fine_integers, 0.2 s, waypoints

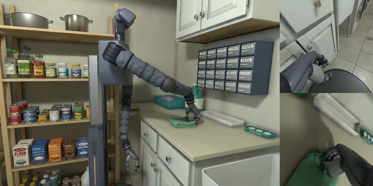R 547 94 928, -33 -9 -94, 91 25 -35, 26, tips 16 31 122, 21 70 124, 4 74 124, -13 72 121, -27 74 110. L 139 -68 612, -13 -35 -93, -98 18 7, 25, tips 15 -27 124, 21 -67 125, 4 -67 125, -12 -67 122, -28 -69 109. Base. Camera 288 -1078 1286, -9 99 -13, 100 10 1
54681,9407,92809,-17617,-23033,4126,2635,1605,3056,12243,2098,6980,12438,393,7401,12434,-1260,7208,12142,-2727,7449,10960,13879,-6842,61216,18041,-21357,2592,2451,1515,-2718,12417,2138,-6670,12538,393,-6667,12499,-1219,-6693,12153,-2754,-6905,10932,0,0,0

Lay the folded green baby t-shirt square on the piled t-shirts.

54370,9312,92707,-17604,-23038,4130,1706,1581,3498,12155,2098,6476,12440,393,6891,12436,-1261,6697,12142,-2727,6930,10961,13886,-6834,61210,18042,-21357,2591,2464,1548,-2746,12450,2140,-6588,12593,380,-6713,12535,-1216,-6698,12150,-2756,-6885,10982,-6,-1,-1
